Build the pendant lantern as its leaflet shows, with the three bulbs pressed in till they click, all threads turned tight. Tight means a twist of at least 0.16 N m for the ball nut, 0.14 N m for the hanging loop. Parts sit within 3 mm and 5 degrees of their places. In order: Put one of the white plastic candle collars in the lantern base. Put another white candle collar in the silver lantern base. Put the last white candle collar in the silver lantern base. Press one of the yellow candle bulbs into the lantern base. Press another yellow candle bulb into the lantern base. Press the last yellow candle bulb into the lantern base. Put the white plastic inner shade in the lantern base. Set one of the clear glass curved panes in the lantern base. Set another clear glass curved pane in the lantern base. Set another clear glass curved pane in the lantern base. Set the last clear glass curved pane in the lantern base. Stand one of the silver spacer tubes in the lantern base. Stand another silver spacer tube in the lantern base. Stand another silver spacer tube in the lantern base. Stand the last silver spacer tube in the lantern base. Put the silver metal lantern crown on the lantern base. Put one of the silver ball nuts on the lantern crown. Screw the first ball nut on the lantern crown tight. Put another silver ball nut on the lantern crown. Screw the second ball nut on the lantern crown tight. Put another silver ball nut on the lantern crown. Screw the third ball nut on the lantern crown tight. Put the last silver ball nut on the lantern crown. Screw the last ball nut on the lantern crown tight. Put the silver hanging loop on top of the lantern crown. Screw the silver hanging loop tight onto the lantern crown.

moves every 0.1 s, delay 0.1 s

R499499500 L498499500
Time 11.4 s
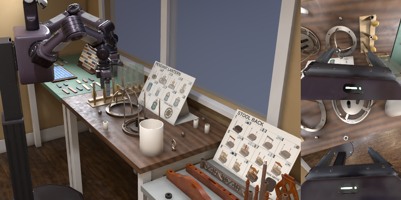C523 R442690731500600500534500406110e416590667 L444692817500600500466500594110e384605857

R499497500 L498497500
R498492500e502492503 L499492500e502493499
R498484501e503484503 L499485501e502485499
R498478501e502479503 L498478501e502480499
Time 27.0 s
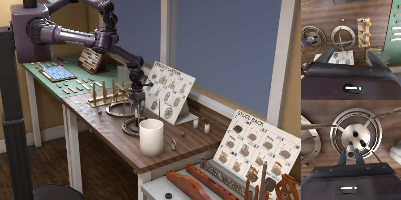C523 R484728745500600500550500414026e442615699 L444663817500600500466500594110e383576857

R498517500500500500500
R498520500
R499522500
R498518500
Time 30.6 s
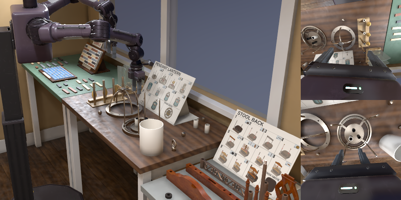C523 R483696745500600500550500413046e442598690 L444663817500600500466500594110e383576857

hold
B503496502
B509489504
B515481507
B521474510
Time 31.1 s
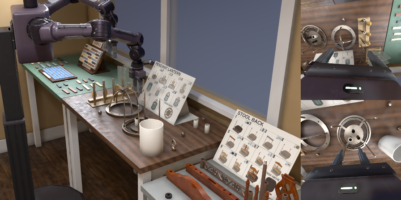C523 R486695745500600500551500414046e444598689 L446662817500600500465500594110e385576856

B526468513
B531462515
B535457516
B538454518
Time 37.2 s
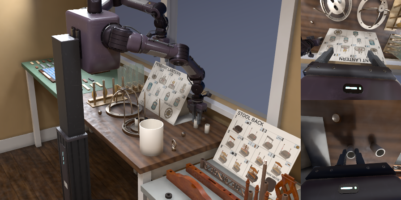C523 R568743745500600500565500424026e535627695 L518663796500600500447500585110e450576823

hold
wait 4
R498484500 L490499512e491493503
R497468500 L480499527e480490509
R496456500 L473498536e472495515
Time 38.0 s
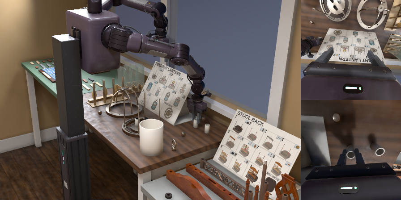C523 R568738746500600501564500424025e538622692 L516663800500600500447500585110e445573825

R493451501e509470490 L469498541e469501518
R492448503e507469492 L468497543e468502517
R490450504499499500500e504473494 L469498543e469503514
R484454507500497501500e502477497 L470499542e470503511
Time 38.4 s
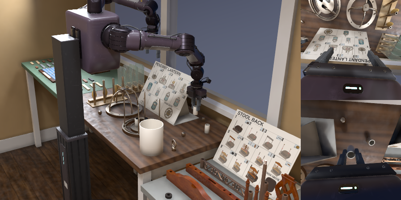C523 R566720746501600501565500424025e541612686 L504662816500600500447500585110e433573831

R476459511500496501500 L470498542e472504509
R466470513500496500500 L470497542e473504507
R457482515500495500500 L471498541e476505506
R452496513499493500500 L474499535e482504504
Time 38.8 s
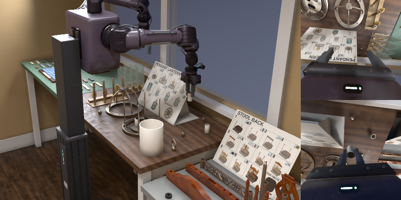C523 R556702751501600501568500427025e542602684 L491662836500600500447500585110e418575836

R452507510500493500500 L480499527
R452515504500493501500 L489499514
R453518500500493501500
R453519496501494500500
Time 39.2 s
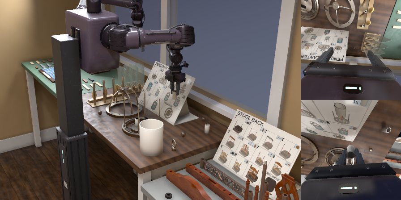C523 R532705757500600500577500436025e540606690 L483662848500600499447501585110e411577838

R453518492501494500500e497512509
R453518488500493500500e496511511
R455519485500494500500e496514509
R458521483500494501500e496516507 L499499499
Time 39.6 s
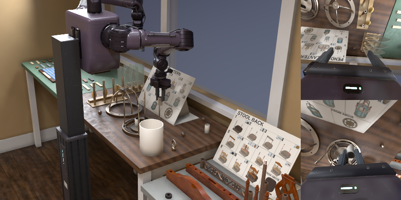C523 R514713754501600500582500443025e539610693 L483661848500600500447500585110e411577838

R463523482500495501500
R473521486501496500500
R484517490 L500499498
R492510494500499500500
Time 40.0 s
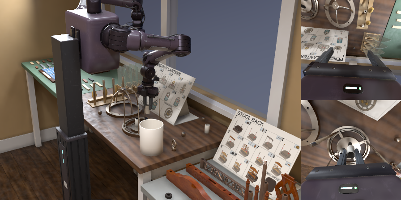C523 R498723748500600501586500449025e538617696 L483661848500600500447500585110e411577838

hold
hold
hold
hold
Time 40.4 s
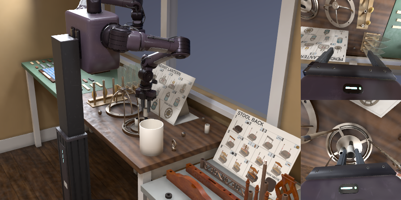C523 R496725746500600501587500450025e537619696 L483662848500600500447500585110e411577838

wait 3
R500500498 L500498497
hold
R500500498 L499498497
hold
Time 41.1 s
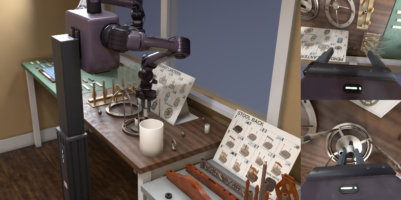C523 R496725746500600501587500450025e537619696 L483661848500600500447500585110e411577838

hold
R500506499
R500513499
R500516499
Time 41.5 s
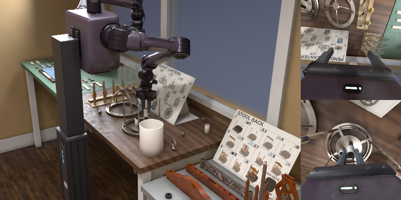C523 R496727746500600500587500450025e537620696 L483661848500600500447500585110e411577838

R500517499
R500522497e495510505
R500523498
R500519498
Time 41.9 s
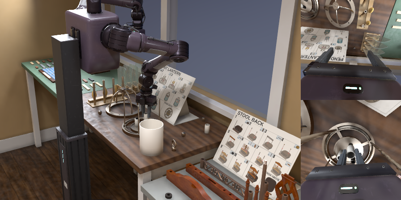C523 R497735746500600500587500450025e535625697 L483661848500600500447500585110e411577838

R500512498
R499506498
R500501498
hold
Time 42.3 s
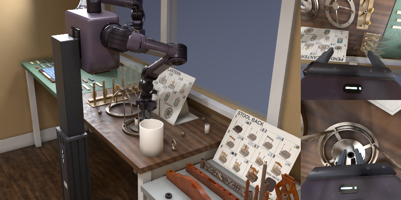C523 R496741746500600501587500450025e534628698 L483661848500600500447500585110e411577838

hold
R500499498500500500513
hold
hold
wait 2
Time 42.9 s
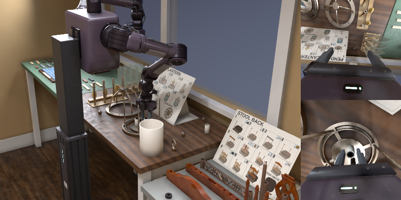C523 R497741746500600500587500450038e534628698 L483661848500600500447500585110e411577838

hold
R500491499
R501476499
R503462498500500500508e508478496
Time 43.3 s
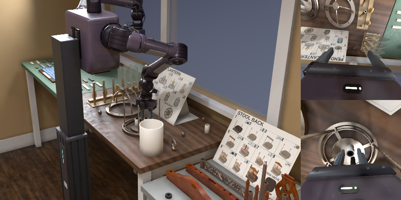C523 R497736746500600501587500450038e535625697 L483661848500600500447500585110e411577838

R504453497e510470494
R507449497500499500500e510467491
R510449497
R514451496499498500500
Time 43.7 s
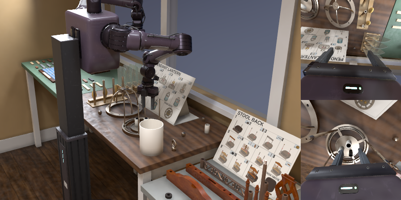C523 R500717746500600501587500451046e539615694 L483661848500600500447500585110e411576838

R519454495499497500500
R529463493500496500500
R541477490500495500500
R548490489500495500500e503487472
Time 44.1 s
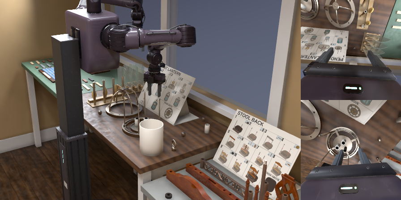C523 R511699743501600501589500455046e542603685 L483661848500600500447500585110e411576838

R551500489500494500500e501491479
R550508489500494500500
R547515489500495500500
R545521489500495500500
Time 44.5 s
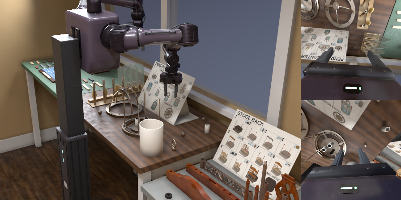C523 R533701739500600501593500463046e542599673 L483661847500600500447500585110e411576838

R545524489500494500500
R544525490500495499500
R543526490500495499500
R543526491500495499500e499511512
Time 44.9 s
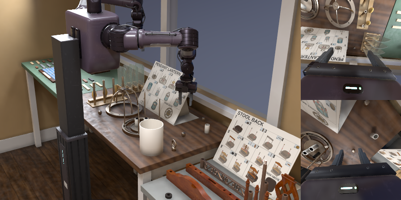C523 R556713734500600500596500472046e543605672 L483661847500600500447500585110e411576838

R543526490500495500500e499512517
R542527491500495500500e498517521
R540528492500495499500
R533526493501496499500
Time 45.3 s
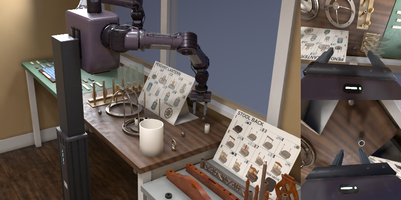C523 R575726730499600499598501480046e542612679 L483661847500600500447500585110e411577838

R522521494501497499500e495525516
R511513496
R504505497
R500500499
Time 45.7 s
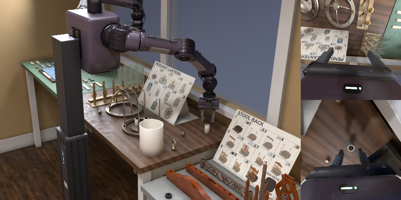C523 R582733729500600500598500482046e540618683 L483661847500600500447500585110e410577838

R499499499500500500500
hold
R499500499
hold
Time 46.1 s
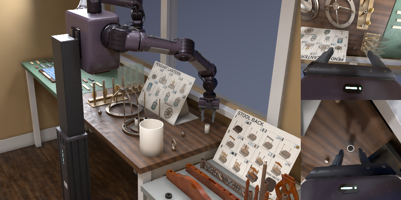C523 R582733729500600500598500483046e540618683 L483661847500600500447500585110e411577838

hold
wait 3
R498498499
hold
hold
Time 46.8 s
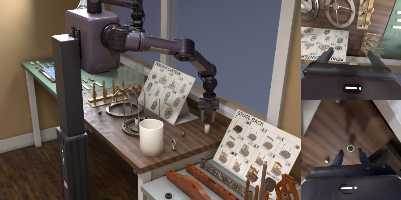C523 R582733729500600500598500482046e540618683 L483661847500600500447500585110e411577838

hold
R499510500
R499521501
R498524500
